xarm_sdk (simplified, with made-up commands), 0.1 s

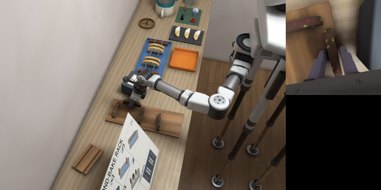R 772 206 895, 30 -2 -95, -8 -100 0, 31. Base. Camera 573 1127 2107, 10 -63 -77, -98 -18 2
arm.set_servo_cartesian([772.3, 206.3, 894.6, -180.0, -17.4, -4.8])
arm.set_gripper_position(236)
base.move(0.0, 0.0, 0.0)

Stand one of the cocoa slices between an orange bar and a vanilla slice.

arm.set_servo_cartesian([772.3, 206.2, 894.8, -180.0, -17.5, -4.9])
arm.set_gripper_position(109)
